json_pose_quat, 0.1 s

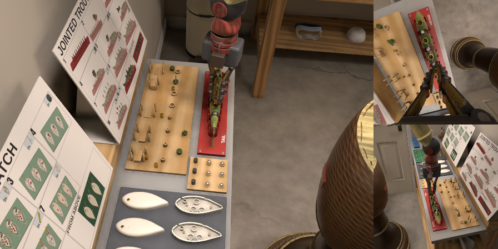R 515 -120 108, 0 1 -100, -100 7 0, 9. Base. Camera 397 632 852, 17 -63 -76, -96 -28 2
{"arm": {"position": [0.515, -0.120, 0.108], "rotation": [0.003, -0.682, 0.732, 0.003], "gripper": 0.009}, "base": [0.000, 0.000, 0.000]}

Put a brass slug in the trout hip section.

{"arm": {"position": [0.516, -0.120, 0.096], "rotation": [0.002, -0.682, 0.732, 0.001], "gripper": 0.000}}
